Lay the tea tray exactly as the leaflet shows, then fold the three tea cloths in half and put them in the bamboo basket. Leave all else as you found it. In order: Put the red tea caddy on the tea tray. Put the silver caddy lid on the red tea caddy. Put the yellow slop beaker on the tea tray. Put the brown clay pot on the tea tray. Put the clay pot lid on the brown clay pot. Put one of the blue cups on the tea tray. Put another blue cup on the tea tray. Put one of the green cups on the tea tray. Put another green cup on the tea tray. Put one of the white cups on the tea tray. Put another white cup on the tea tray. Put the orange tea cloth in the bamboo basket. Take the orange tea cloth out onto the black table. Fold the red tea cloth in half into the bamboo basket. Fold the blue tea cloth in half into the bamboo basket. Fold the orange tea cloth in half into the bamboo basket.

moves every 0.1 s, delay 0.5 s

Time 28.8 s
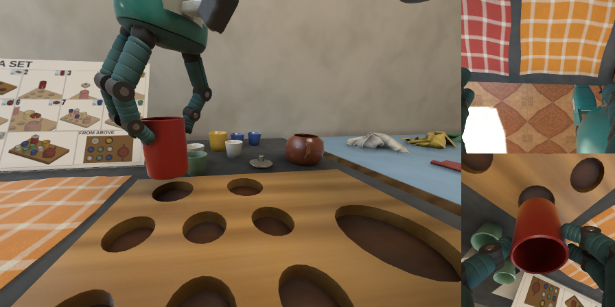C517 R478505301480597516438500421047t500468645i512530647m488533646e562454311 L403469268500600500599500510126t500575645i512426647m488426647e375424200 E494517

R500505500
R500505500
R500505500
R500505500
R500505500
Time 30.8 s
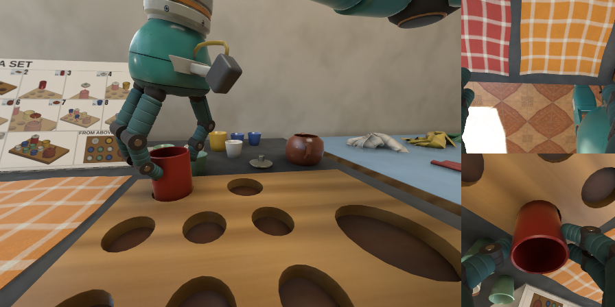C517 R479517301480597516438500421047t500468645i512529646m488533646e562461312 L403469268500600500599500510126t500575645i512426647m488426647e375424200 E494517

hold
hold
Rt500512498m500490499
Rt500505499i500496499m500496499
Rt500499500i500501500m500501500
Rt500498500i500502500m500502500
Rt500497500i500503500m500503500
Rt500497500i500504500m500504500
Rt500491500i500511500m500509500
Ri500511500m500507500
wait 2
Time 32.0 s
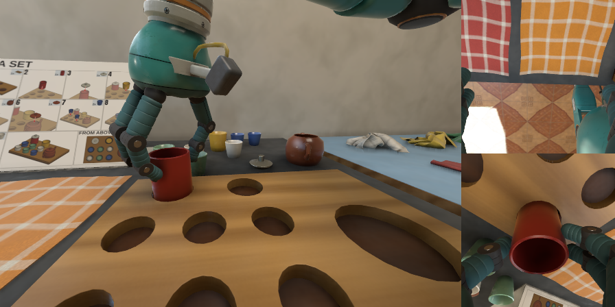C517 R479517301480597516438500421051t500465645i512531646m488535646e562461312 L403469268500600500599500510126t500575645i512426647m488426647e375424200 E494517

hold
hold
R501495499
R502490498
R504484497
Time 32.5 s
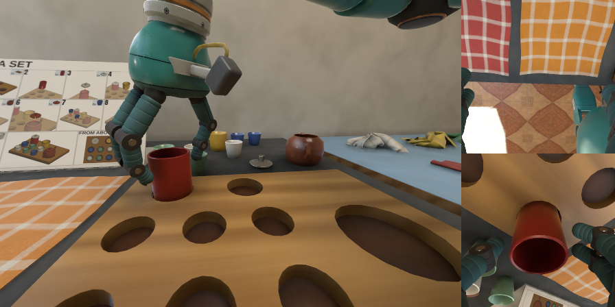C517 R479517301480597516438500421069t500456645i512543646m488543646e562461312 L403469268500600500599500510126t500575645i512426647m488426647e375424200 E494517

R505480497
R509476500499501499500
R513475506499502499500
R520483518497504497500
R526493528495506496500
R530499534495507495500
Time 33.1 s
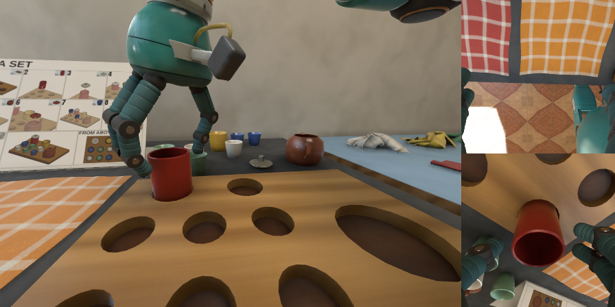C517 R480511300480597516438500421070t500456645i512543646m488543646e564457311 L403469268500600500599500510126t500575645i512426647m488426647e375424200 E494517

R530501536495507495500
R529501536495507495500
R529501535495507495500
R528501534495507495500e512496496
R526502531496506495500e508496497
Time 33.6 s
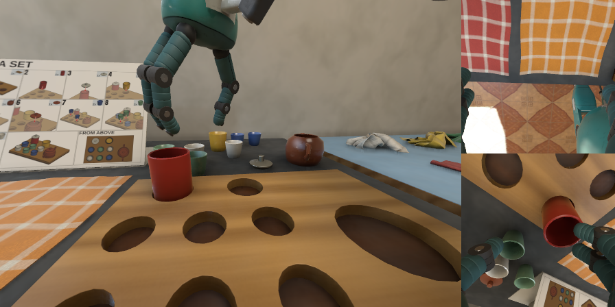C517 R491503309485598512433499426070t500456645i512543646m488543646e574454309 L403469268500600500599500510126t500575645i512426647m488426647e375424200 E494517

R523504527497506496500
R519507523497505496500
R516512518
R512515513
R509515509
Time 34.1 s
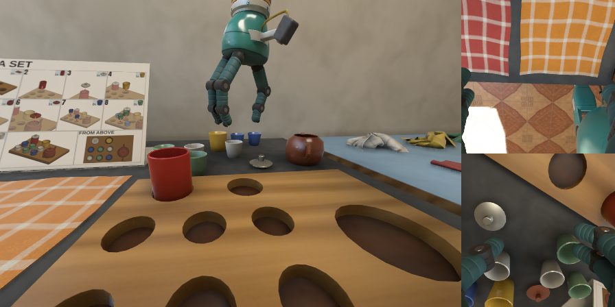C517 R507503328495600503423499436070t500456645i512543646m488543646e582454307 L403469268500600500599500510126t500575645i512426647m488426647e375424200 E494517

R506514507
R504511505
R503507503
R502504501
hold
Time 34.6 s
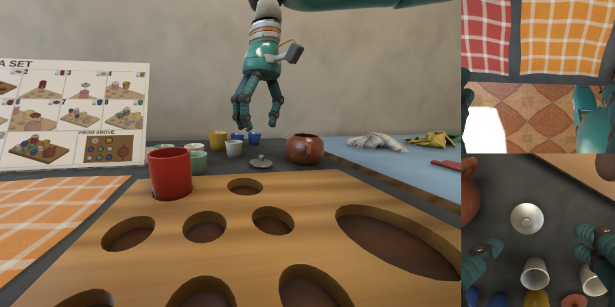C517 R516509338500600500420500440070t500456645i512543646m488543646e584457307 L403468268500600500599500510126t500575645i512426647m488426647e375424200 E494517

hold
hold
R500504501t500509500i500491500m500491500
R500509501t500512500i500488500m500488500
R501513501t500512500i500488500m500488500
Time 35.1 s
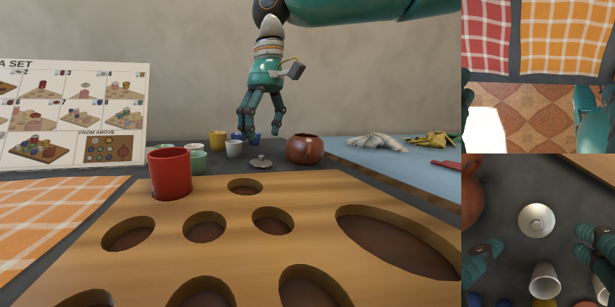C517 R518513340500600500420500440070t500456645i512543646m488543646e585459307 L403468268500600500599500510126t500575645i512426647m488426647e375424200 E494517

R501514501t500511500i500488500m500488500
R500515501t500503500i500498500m500498500
R500515500t500502500i500498500m500498500
R500515500t500502500i500498500m500498500
R500514500t500508498i500494499m500494499
R500511500500501500500t500501500i500499500m500499500
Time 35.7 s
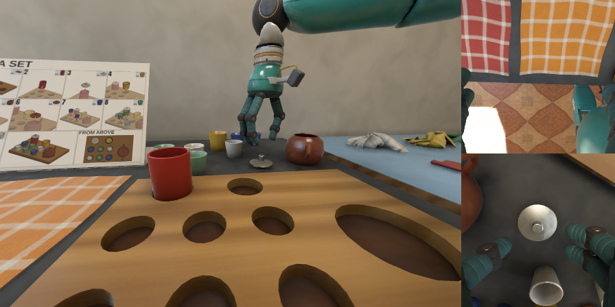C517 R519517340500600500420500440048t500467645i512532647m488532647e585462307 L403468268500600500599500510126t500575645i512426647m488426647e375424200 E494517

R500507501t500506499i500495499m500495499
R500504500t500498501i500501501m500501501
Rt500504500i500497500m500497500
Rt500498501i500500501m500501501
hold
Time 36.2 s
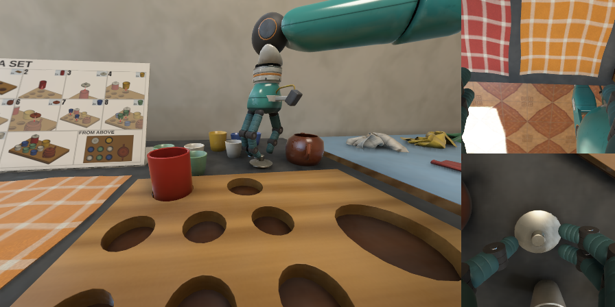C517 R519525340500600500420500440035t500474645i512526646m488526646e585466307 L403468268500600500599500510126t500575645i512426647m488426647e375424200 E494517

Rt500503500i500496500m500496500
R501501501t500505500i500495500m500495500
R501502501500499501500i500494500m500494500
Rt500505500i500495500m500495500
Rt500505500i500495500m500495500
Rt500505500i500494500m500495500
